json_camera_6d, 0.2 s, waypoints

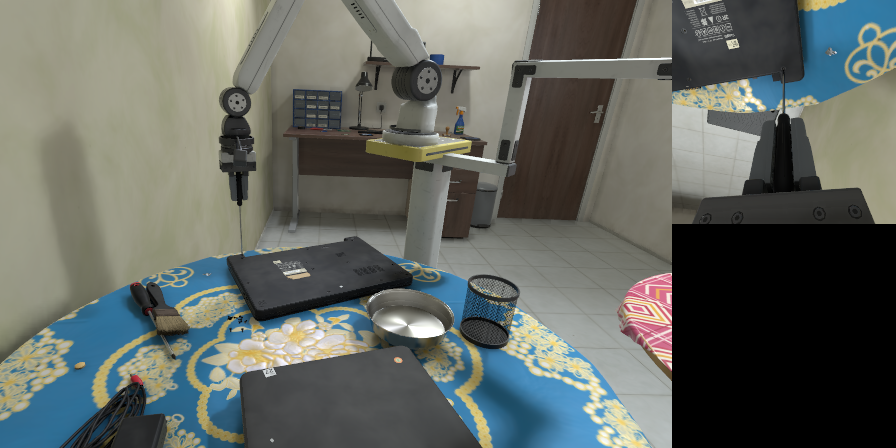R -207 -63 809, -4 94 34, -91 11 -40, 11. Camera 401, 4 -94 -34
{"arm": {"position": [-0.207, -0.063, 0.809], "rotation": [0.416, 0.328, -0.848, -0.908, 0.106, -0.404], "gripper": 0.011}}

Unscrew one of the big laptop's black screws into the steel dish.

{"arm": {"position": [-0.206, -0.063, 0.809], "rotation": [-0.012, 0.342, -0.940, -0.999, -0.045, -0.004], "gripper": 0.000}}
